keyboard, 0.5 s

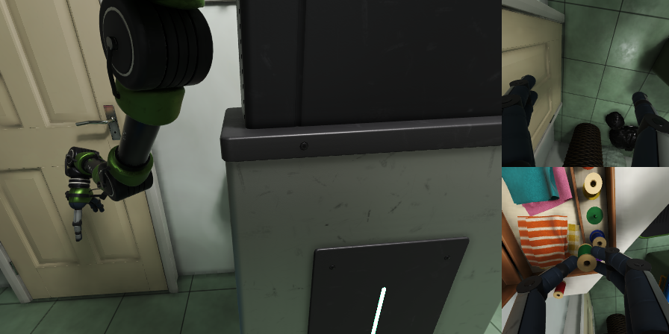R 64 310 919, 0 100 0, -2 0 -100, 16, tips 0 -17 145, 12 16 147, -12 17 146. L -611 498 721, -11 99 11, 10 12 -99, 126, tips 0 75 145, 12 -74 147, -12 -74 147. Base. Camera 1200, -1 39 92, 100 4 0

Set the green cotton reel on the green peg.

R> d33 f17 s15 q3 x15
